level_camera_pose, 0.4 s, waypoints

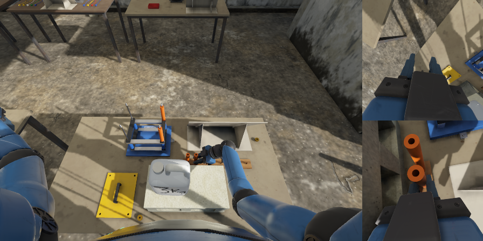R 89 918 372, -66 75 1, 1 0 100, 21. L -732 568 365, -19 98 5, 88 15 45, 40. Base. Head 0 54. Camera 979, 0 81 58, 100 0 0
R522730343434575501501500600021 L317642341481598505588515545040 B500500500 E500500

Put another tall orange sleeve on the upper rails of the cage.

R523695348433574500496496600000
